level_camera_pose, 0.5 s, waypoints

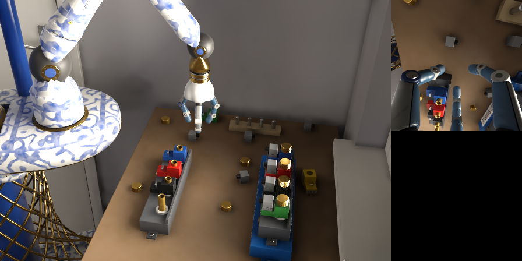R 7 828 1216, -2 100 0, 85 2 -52, 53, tips 0 -34 146, 30 17 146, -30 17 146. Base. Camera 1758, 0 58 82, 100 0 0
R502707554498600500585502448053t500500500i500500500m500500500 B500500500

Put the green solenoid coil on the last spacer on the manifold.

R509711576499600500598501520053i499499500
